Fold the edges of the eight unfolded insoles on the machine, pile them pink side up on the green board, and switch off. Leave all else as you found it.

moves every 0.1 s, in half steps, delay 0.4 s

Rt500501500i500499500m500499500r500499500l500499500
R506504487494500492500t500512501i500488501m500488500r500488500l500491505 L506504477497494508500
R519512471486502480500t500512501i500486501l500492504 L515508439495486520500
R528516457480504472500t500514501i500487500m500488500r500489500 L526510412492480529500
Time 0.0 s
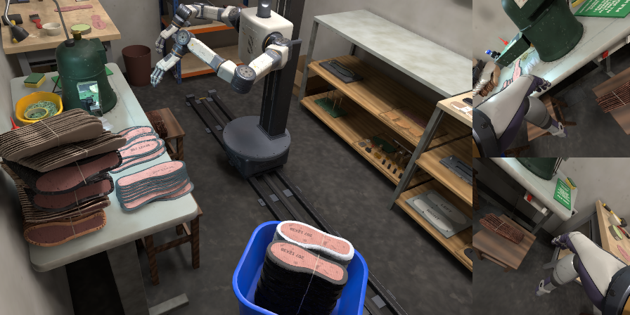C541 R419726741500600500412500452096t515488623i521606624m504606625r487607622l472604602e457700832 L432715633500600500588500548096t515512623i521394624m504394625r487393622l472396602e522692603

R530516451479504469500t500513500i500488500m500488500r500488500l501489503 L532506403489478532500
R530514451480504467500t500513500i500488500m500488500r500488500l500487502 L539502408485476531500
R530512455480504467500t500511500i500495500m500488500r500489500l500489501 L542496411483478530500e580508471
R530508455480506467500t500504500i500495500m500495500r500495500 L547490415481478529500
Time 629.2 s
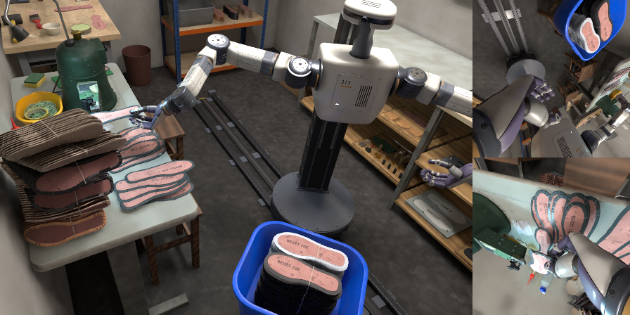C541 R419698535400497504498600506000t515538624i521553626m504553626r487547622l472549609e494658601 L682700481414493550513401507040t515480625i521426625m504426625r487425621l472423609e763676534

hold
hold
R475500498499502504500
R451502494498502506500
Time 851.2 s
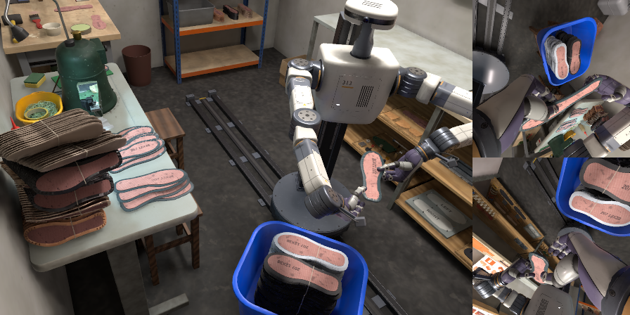C541 R613698441573496569510599494047t515516624i521577626m504578626r488578621l473580609e571671492 L636697470400502491497401515000t515463625i521448626m504450625r487452622l472451609e755671520

hold
hold
hold
hold
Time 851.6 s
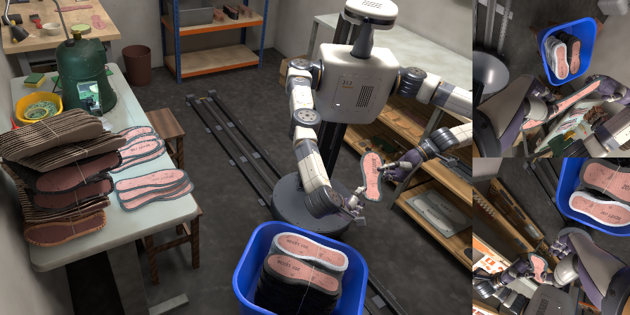C541 R613698441573496569510599494047t515516624i521577626m504578626r488578621l473580609e571671492 L636697470400502491497401515000t515463625i521448626m504450625r487452622l472451609e755671520

hold
hold
hold
hold
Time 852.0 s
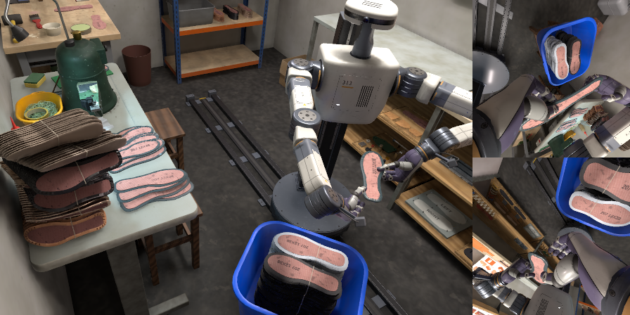C541 R613698441573496569510599494047t515516624i521577626m504578626r488578621l473580609e571671492 L636697470400502491497401515000t515463625i521448626m504450625r487452622l472451609e755671520

hold
hold
hold
hold
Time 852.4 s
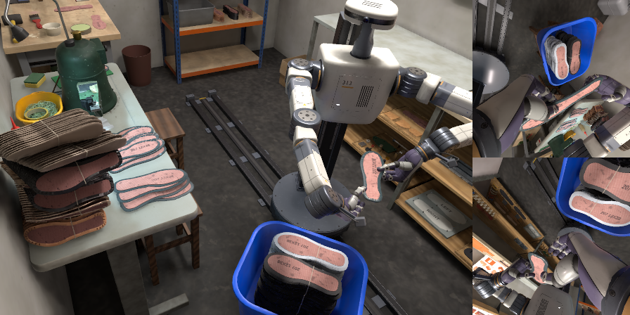C541 R613698441573496569510599494047t515516624i521577626m504578626r488578621l473580609e571671492 L636697470400502491497401515000t515463625i521448626m504450625r487452622l472451609e755671520

hold
hold
hold
hold
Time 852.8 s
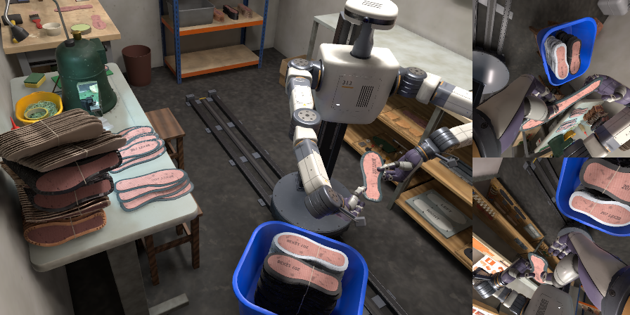C541 R613698441573496569510599494047t515516624i521577626m504578626r488578621l473580609e571671492 L636697470400502491497401515000t515463625i521448626m504450625r487452622l472451609e755671520

Rt500509500i500493500m500492500r500493500l500493500 L517500519
Rt500513500i500488500m500487500r500488500l500488500 L536500536
Rt500502500i500497500m500497500r500493500l500494500 L547500548e542492557
R496492499499502497500t500506499i499497499m500499499r500494500l500494500 L547498548
